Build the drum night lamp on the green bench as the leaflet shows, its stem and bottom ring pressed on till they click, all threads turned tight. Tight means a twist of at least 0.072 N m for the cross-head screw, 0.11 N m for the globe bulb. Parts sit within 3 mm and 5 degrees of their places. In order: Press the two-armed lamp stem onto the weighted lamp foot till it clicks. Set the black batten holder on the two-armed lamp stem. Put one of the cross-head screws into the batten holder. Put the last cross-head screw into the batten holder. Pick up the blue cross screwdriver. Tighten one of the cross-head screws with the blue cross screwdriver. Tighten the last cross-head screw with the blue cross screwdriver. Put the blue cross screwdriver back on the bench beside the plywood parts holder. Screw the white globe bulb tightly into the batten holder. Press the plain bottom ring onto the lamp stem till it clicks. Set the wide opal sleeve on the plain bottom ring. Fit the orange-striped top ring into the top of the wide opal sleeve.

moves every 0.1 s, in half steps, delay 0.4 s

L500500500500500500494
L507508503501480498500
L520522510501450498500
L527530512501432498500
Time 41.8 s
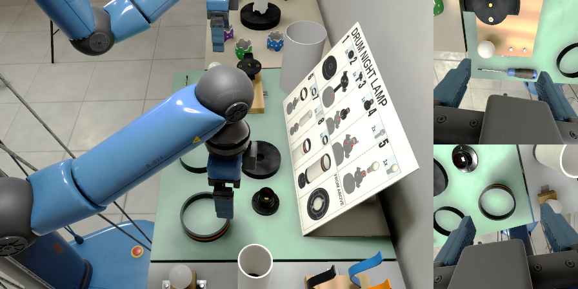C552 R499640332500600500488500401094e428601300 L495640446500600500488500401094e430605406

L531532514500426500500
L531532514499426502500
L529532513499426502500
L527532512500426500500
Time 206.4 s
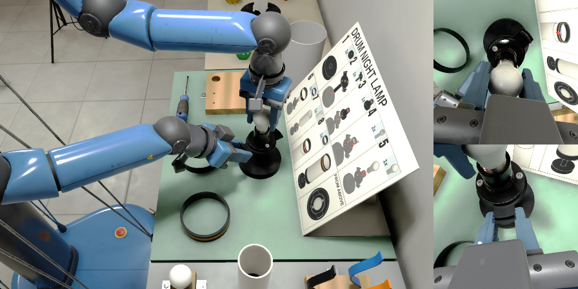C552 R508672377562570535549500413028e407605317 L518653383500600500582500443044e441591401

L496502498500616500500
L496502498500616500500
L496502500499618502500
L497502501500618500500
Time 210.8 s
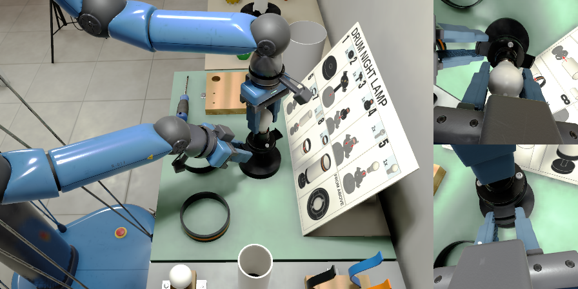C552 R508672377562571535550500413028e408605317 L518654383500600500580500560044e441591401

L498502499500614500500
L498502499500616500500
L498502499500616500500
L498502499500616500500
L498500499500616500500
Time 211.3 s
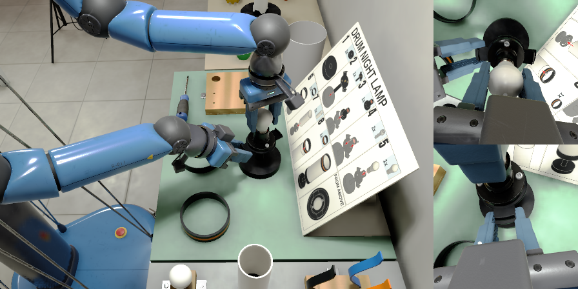C552 R508672377562571535550500413028e407605317 L518654383500600500596500528044e440591401

L500500500500616500500
L500502500500616500500
L500500500500616500500
L498500499500616500500
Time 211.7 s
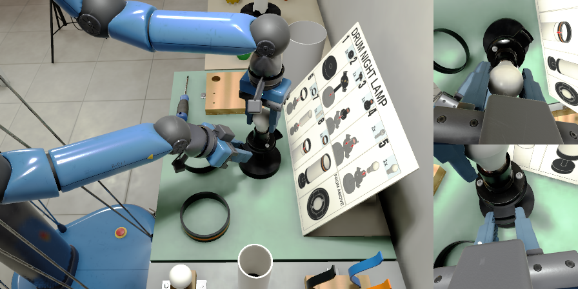C552 R508672377562571535549499413028e408605317 L518654383500600500582500443044e440591401

L499500497500616500500
L499500497500616500500
L499502497500616500500
L498502499500616500500
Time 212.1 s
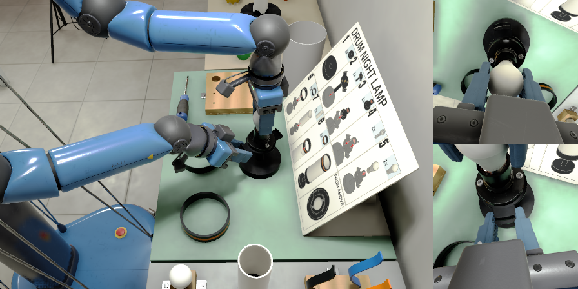C552 R508672377562571535549499413028e408605317 L518654383500600500507500400044e440591401

L498502499500616500500
L499502497500616500500
L499502497500616500500
L499502497500616500500
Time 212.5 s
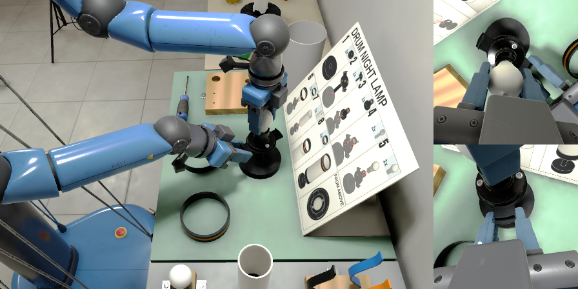C552 R508672377562571535549500413028e407605317 L518655383500600500427501431044e440591401

L498502499500616500500
L498502499500616500500
L498502499500608500510
L498500499500566500500
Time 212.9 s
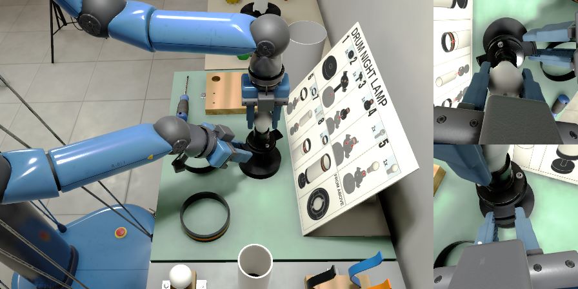C552 R508672377562571535549500413028e407605317 L518655383500600500401500513044e440591401

L498500499500522500500
hold
L500500500500492500500
L500500500500450500500
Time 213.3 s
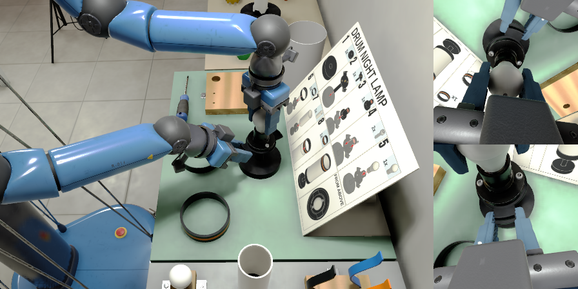C552 R508672377562571535549500413028e407605317 L518655383500600500446500584044e441591401

L500498500500406500500
L500498500500388500500
L500500500500384500500
L500500500500384500500
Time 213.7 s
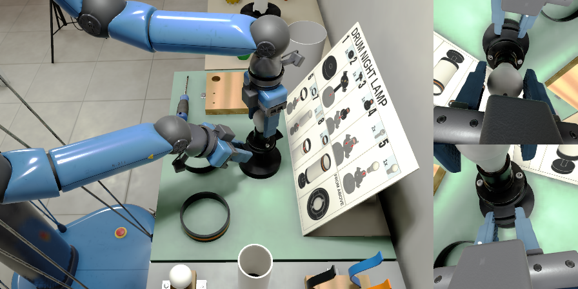C552 R508672377562571535549499413028e408605317 L518655383500600500452500588054e440591401

L500500500500384500500
L500500500500386500500
L498498499500384500500
L498498499500384500500
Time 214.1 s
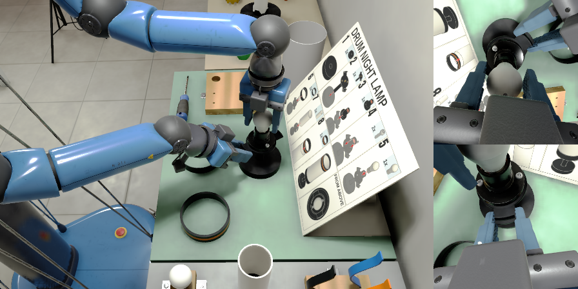C552 R508672377562571535549499413028e408605317 L518655383500600500404500528054e440591401

L500500500500384500500
L500500500500384500500
L500500500500384500500
L500500500500384500500
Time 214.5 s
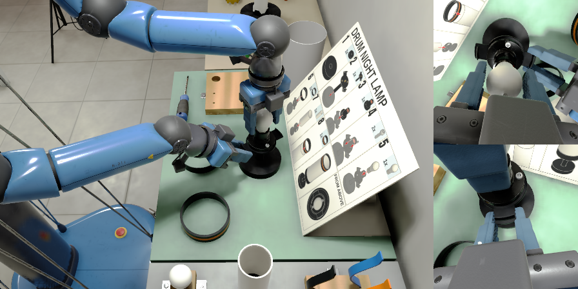C552 R508672377562571535549499413028e408605317 L518655383500600500418500443054e440591401

L500498500500384500500
L500498500498386499500
L500500500498384499500
L500500500500384500500
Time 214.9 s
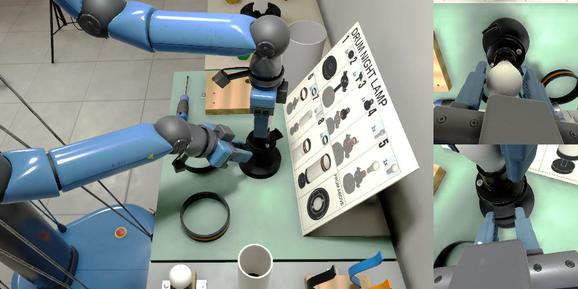C552 R508672377562571535549499413028e408605317 L518655383500600500492500400054e440591401

L500500500500384500500
L498500499500384500500
L498500499500384500500
L500498500500384500500
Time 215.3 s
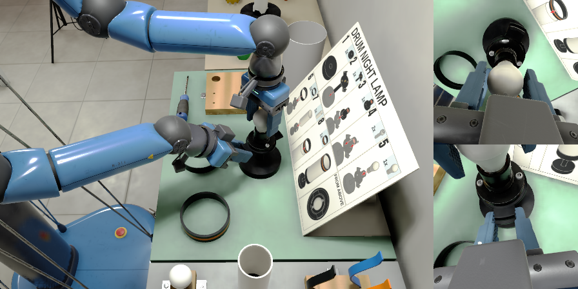C552 R508672377562571535549499413028e408605317 L518655383500600500573499431054e440591401

L500498500500392500487
L500500500500434500500
L500500500500478500500
hold
